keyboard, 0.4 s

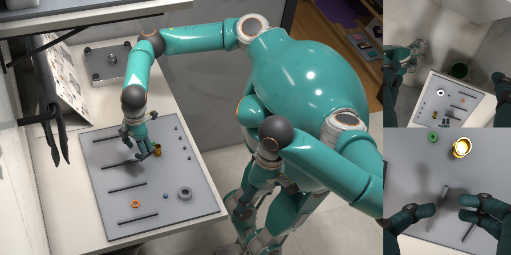R -94 1287 1074, 0 100 1, 71 1 -71, 28, tips 0 -23 129, 12 22 130, -12 22 130. L 222 1030 728, 1 100 0, -76 1 -65, 126, tips 0 75 145, 12 -74 147, -12 -74 147. Base. Camera 1350, 5 74 68, 100 -6 0

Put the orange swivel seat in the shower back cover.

R> d6 f11 s101 q20
